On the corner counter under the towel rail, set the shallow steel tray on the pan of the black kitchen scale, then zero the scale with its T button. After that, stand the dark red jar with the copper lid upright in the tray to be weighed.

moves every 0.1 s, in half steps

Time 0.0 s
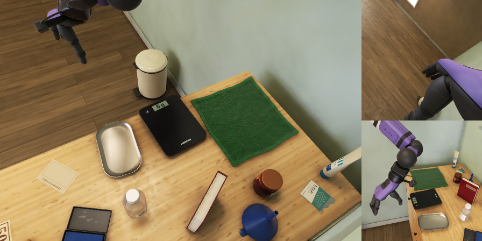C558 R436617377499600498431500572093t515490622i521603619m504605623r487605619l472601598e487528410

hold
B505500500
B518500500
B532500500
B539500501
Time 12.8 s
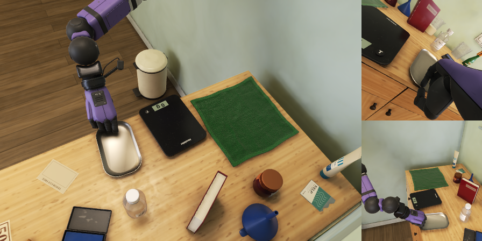C558 R459669348504599491536490407000t518538603i520553601m506535583r492530576l483531567e478609443

Rt500506498m500498496r500499496l502499496
R503508503i500496499m500498496r500499496l501499496
Rm500499496r500499496l501499496
Rm500499496r500499496l501499496
Rm500499496r500499496l501500497
Rm500499496r500499496
Rt501505496m500499496r500499496l500501498
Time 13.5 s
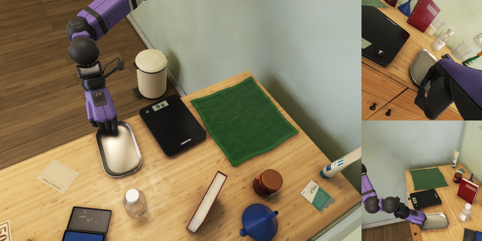C558 R459669348504599490537490407000t517538604i520553601m507532575r492528569l484530560e478609443

R501500502494500498500t501510493i501492496m500500497r500500497l500501499
R501502504483500493500t502518487i503486490m500501498
R500502506472502488500t503522483i504482486m500501498r500501498
R500500508466502486500r500501498l500500499
R499494510462504487500t503523482i504482485m500500498r500500497
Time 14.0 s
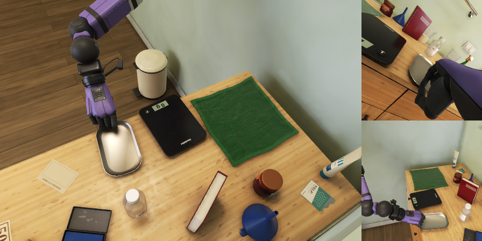C558 R460669349511595471534469411000t517540603i520552601m507533572r492529566l483531558e478610448

R500490508462504487500
R502490507462506487500t504522483r499500497
R503488505462506487500
R504486507462508487500
R504482507462508487500
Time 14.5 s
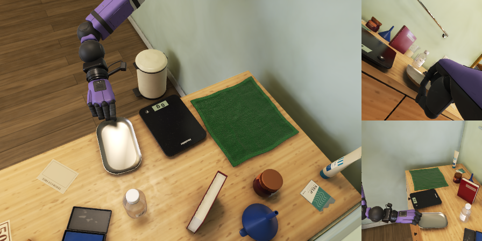C558 R460665349519578441524438426000t517541603i520551601m507532570r492528564l483531557e479613454

R505476505461510489500
R507472504461510489500
R507468506469508491500
R507464504483502495500
R517460507494496498500
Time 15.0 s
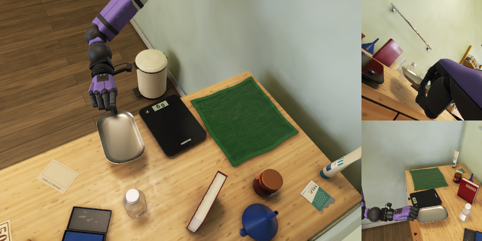C558 R462657350520560423515420442000t517541603i520551601m507532570r492528564l483531557e481614456

R537456510498490499500
R557464520500488500500
R576480525500486500500
R587494530498486499500
R591500532499486498500
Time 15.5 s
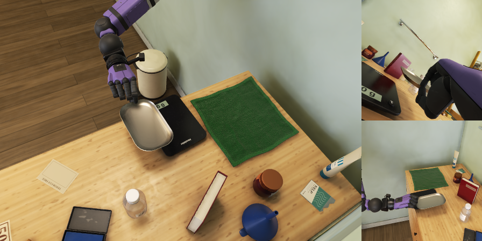C558 R479651356528560425522420444000t517541603i520551601m507532570r492528564l483531557e491618464

R589500531499486498500
R583500529500486500500
R570500524500488500500
R551500518498492499500
R530498511498496499500
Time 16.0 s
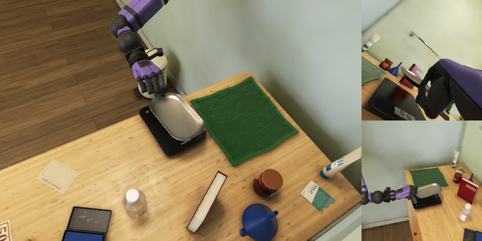C558 R497651363535560429527420446000t517541603i520551601m507532570r492528564l483531557e501619471

R513498504
hold
hold
hold
R498506499498504499500
